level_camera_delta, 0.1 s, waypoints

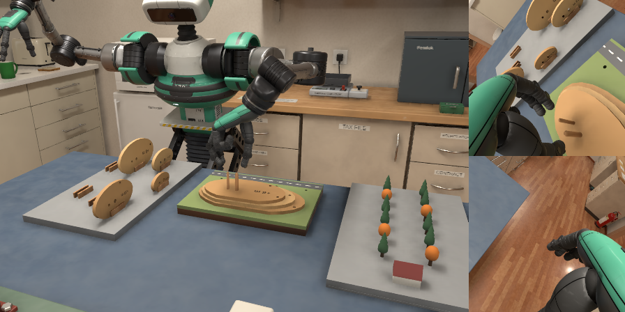R -660 129 1257, -1 100 0, -36 0 -93, 96, tips 15 -12 123, 21 106 124, 4 106 125, -13 107 122, -28 104 102. L -10 331 862, -3 99 -14, 92 -3 -40, 42, tips 15 -19 125, 23 -76 126, 6 -75 126, -10 -40 66, -21 -39 60. Base. Camera 453, -1 35 94, 100 2 0

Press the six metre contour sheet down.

R501500500500500499500 L498544498501498501499m500500500r500500500l501500500 B500499500
